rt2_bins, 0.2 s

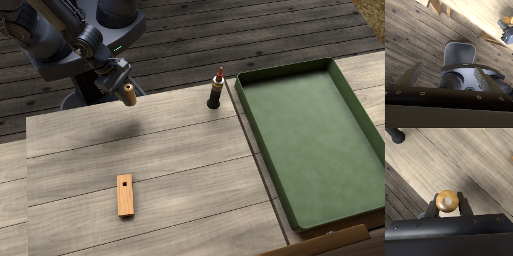R 457 -56 88, 46 20 -87, 41 -91 0, 34. L 325 192 357, 0 0 -100, 0 -100 0, 110. Base. Camera 968 -290 904, -33 34 -88, 64 77 6

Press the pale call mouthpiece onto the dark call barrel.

0 143 153 152 128 128 130 254 128 128 128 128 128 128 0 128 128 128
